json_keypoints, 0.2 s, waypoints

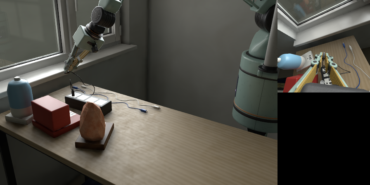R 885 491 184, 58 19 -79, -25 -89 -39, 12. Base. Camera -177 1412 643, 51 -76 -40, -83 -56 1
{"arm": {"points": [815.6, 468.5, 278.9, 889.0, 505.4, 190.0, 881.2, 477.4, 177.5]}, "base": [0.0, 0.0, 0.000]}

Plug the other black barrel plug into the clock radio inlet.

{"arm": {"points": [804.3, 489.6, 306.9, 860.6, 532.9, 209.6, 853.5, 516.7, 200.3]}, "base": [-0.1, 0.1, 0.000]}
